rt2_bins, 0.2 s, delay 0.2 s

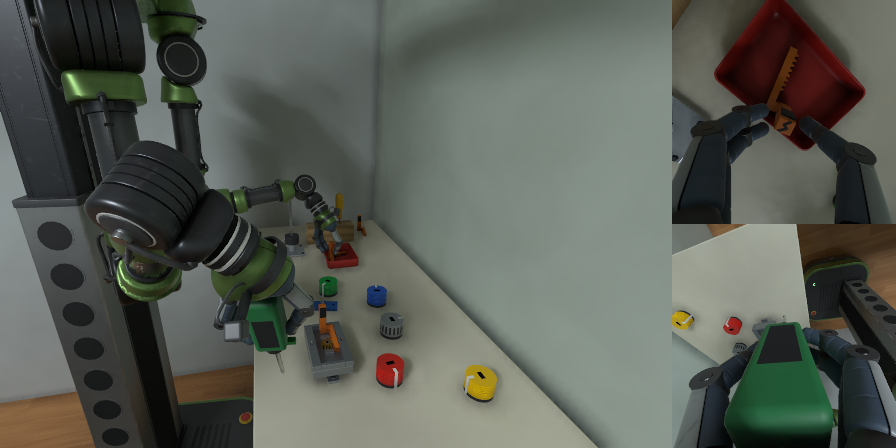R 324 -436 256, 8 37 -93, -100 9 -5, 35, tips 0 -27 145, 12 26 146, -12 26 146. L 477 267 52, 16 13 -98, 67 -75 1, 33, tips 0 26 146, 12 -25 147, -12 -24 146. Base. Camera 365 -823 538, 12 93 -34, 99 -12 0

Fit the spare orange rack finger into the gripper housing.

0 128 128 128 128 128 128 213 128 128 128 128 128 128 128 128 128 140 136 149 126 134 133 187 128 128 128 128 128 128 128 128 128 128 128 128
